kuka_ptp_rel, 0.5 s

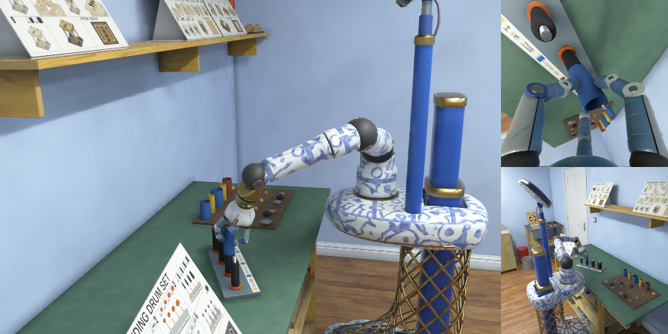R joints -88 67 -61 77 32 56 65, 479 401 140, 39 -25 -89, 77 -44 46, 30, tips 0 -19 145, 22 13 146, -22 13 145. Torso joints 533. Base. Camera 43 1728 772, 26 -93 -28, -97 -26 -3

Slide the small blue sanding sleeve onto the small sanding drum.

PTP_REL {A1 1.17, A2 4.26, A3 3.02, A4 -0.38, A5 1.52, A6 -4.08, A7 1.52}
GRIP(15.3)
